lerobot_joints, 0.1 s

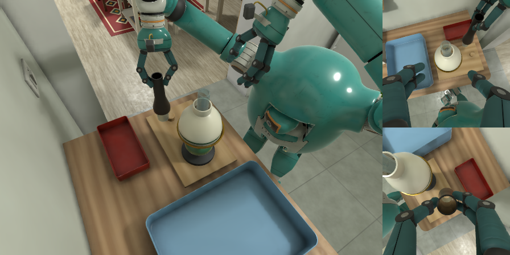R joints -16 113 77 99 -58 101 -94, 398 -362 281, 25 22 -94, 63 -77 -1, 25, tips 0 -21 145, 12 19 146, -12 21 146. L joints 154 25 -55 87 -77 101 -27, 312 -162 372, 43 -26 -86, -64 -76 -9, 83, tips 0 51 146, 12 -49 147, -12 -50 147. Torso joints 418. Base. Camera 744 -2 721, -49 -33 -81, -59 80 3
{"right_j1.pos": -15.6, "right_j2.pos": 112.6, "right_j3.pos": 76.7, "right_j4.pos": 98.6, "right_j5.pos": -58.0, "right_j6.pos": 101.3, "right_j7.pos": -94.4, "right_grip.pos": 19, "right_thumb_x.pos": 0.0, "right_thumb_y.pos": -21.3, "right_thumb_z.pos": 145.0, "right_index_x.pos": 11.5, "right_index_y.pos": 19.3, "right_index_z.pos": 146.4, "right_middle_x.pos": -11.5, "right_middle_y.pos": 21.4, "right_middle_z.pos": 146.5, "left_j1.pos": 154.4, "left_j2.pos": 25.3, "left_j3.pos": -54.6, "left_j4.pos": 86.5, "left_j5.pos": -77.4, "left_j6.pos": 100.9, "left_j7.pos": -27.4, "left_grip.pos": 66, "left_thumb_x.pos": 0.0, "left_thumb_y.pos": 51.1, "left_thumb_z.pos": 145.5, "left_index_x.pos": 11.5, "left_index_y.pos": -49.1, "left_index_z.pos": 147.0, "left_middle_x.pos": -11.5, "left_middle_y.pos": -49.9, "left_middle_z.pos": 146.9, "t1.pos": 417.8, "forward.pos": 0.0, "left.pos": 0.0, "turn_left.pos": 0.0}

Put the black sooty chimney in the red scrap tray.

{"right_j1.pos": -26.6, "right_j2.pos": 121.2, "right_j3.pos": 79.9, "right_j4.pos": 83.9, "right_j5.pos": -56.6, "right_j6.pos": 98.3, "right_j7.pos": -112.8, "right_grip.pos": 8, "right_thumb_x.pos": 0.0, "right_thumb_y.pos": -9.1, "right_thumb_z.pos": 140.8, "right_index_x.pos": 11.5, "right_index_y.pos": 10.1, "right_index_z.pos": 143.4, "right_middle_x.pos": -11.5, "right_middle_y.pos": 11.2, "right_middle_z.pos": 143.4, "left_j1.pos": 154.2, "left_j2.pos": 25.3, "left_j3.pos": -54.6, "left_j4.pos": 86.6, "left_j5.pos": -77.4, "left_j6.pos": 100.8, "left_j7.pos": -27.4, "left_grip.pos": 67, "left_thumb_x.pos": 0.0, "left_thumb_y.pos": 51.3, "left_thumb_z.pos": 145.5, "left_index_x.pos": 11.5, "left_index_y.pos": -49.1, "left_index_z.pos": 146.9, "left_middle_x.pos": -11.5, "left_middle_y.pos": -50.5, "left_middle_z.pos": 146.8, "t1.pos": 418.3, "forward.pos": 0.0, "left.pos": 0.1, "turn_left.pos": 0.0}
